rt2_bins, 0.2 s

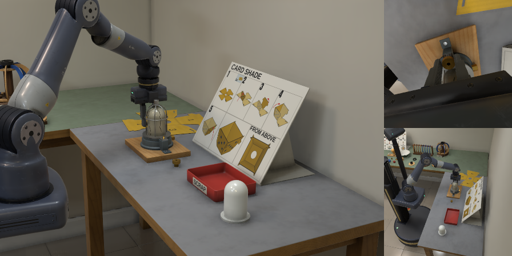R 503 285 79, 0 -1 -100, 100 8 0, 27. Camera -24 -1437 632, 35 89 -30, 93 -37 0

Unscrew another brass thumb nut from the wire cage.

0 131 133 128 128 128 128 194
